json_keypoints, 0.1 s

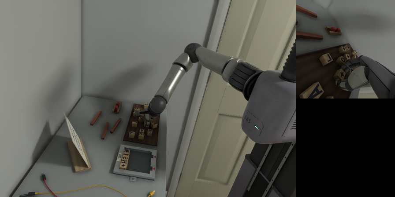R 335 -411 827, -1 -5 -100, -14 -99 5, 29, tips 13 18 105, 20 60 106, 6 60 106, -8 34 55. Base. Camera 681 500 1495, -30 -82 -48, -95 27 14
{"arm": {"points": [336.1, -404.8, 946.8, 338.1, -386.2, 825.7, 331.0, -435.0, 828.2], "thumb": [12.7, 18.2, 104.7], "index": [20.2, 60.2, 105.9], "middle": [5.7, 60.2, 105.5], "ring": [-8.5, 33.7, 55.3]}, "base": [0.0, 0.0, 0.000]}

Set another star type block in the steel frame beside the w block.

{"arm": {"points": [336.1, -404.9, 946.9, 337.7, -389.6, 826.0, 331.6, -431.8, 828.1], "thumb": [12.7, 23.2, 104.7], "index": [20.2, 54.2, 105.9], "middle": [5.7, 55.1, 105.5], "ring": [-8.5, 33.7, 54.7]}}
